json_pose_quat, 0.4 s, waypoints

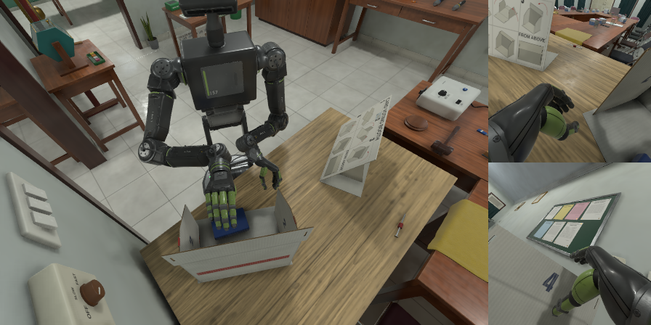R 680 -81 387, 88 -6 -47, 46 -5 88, 96, tips 15 -12 123, 22 106 124, 4 106 126, -13 107 122, -28 105 102. L 440 111 80, 65 -16 -74, -14 -99 9, 27, tips 15 -26 124, 21 -68 125, 4 -68 125, -12 -68 122, -27 -70 110. Base. Camera 907 -74 939, -59 10 -80, 22 97 -5
{"right": {"position": [0.680, -0.081, 0.387], "rotation": [0.375, 0.630, 0.580, 0.355], "gripper": 0.096, "thumb": [0.015, -0.012, 0.123], "index": [0.022, 0.106, 0.124], "middle": [0.004, 0.106, 0.126], "ring": [-0.013, 0.107, 0.122], "little": [-0.028, 0.105, 0.102]}, "left": {"position": [0.440, 0.111, 0.080], "rotation": [0.067, 0.932, -0.048, 0.353], "gripper": 0.027, "thumb": [0.015, -0.026, 0.124], "index": [0.021, -0.068, 0.125], "middle": [0.004, -0.068, 0.125], "ring": [-0.012, -0.068, 0.122], "little": [-0.027, -0.070, 0.110]}, "base": [0.000, 0.000, 0.000]}

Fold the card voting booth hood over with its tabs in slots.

{"right": {"position": [0.716, -0.082, 0.389], "rotation": [0.373, 0.630, 0.580, 0.358], "index": [0.022, 0.105, 0.125], "little": [-0.028, 0.104, 0.103]}, "left": {"position": [0.440, 0.110, 0.080], "ring": [-0.012, -0.067, 0.122], "little": [-0.028, -0.069, 0.109]}}
